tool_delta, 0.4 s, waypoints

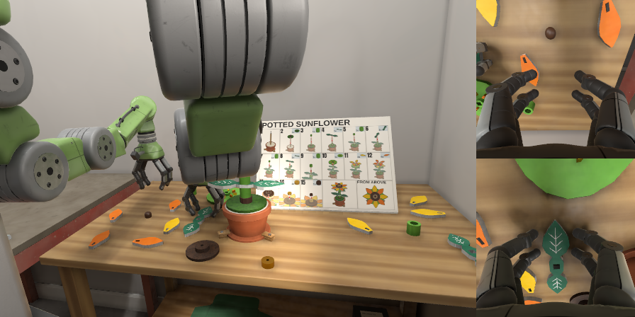R -133 387 837, 0 100 0, 96 0 -29, 53, tips 18 -35 147, 18 35 147, -18 35 147, -18 -35 146. L -311 317 923, 1 100 0, -96 1 27, 58, tips 19 37 147, 18 -37 146, -18 -37 146, -18 37 146. Base. Camera 402, -2 26 97, 100 7 0

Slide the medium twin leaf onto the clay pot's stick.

R500500501500500500485t500509500i500493500m500492500r500508500 L500500500500500500501t500500500i500500500m500500500r500500500 B500500500
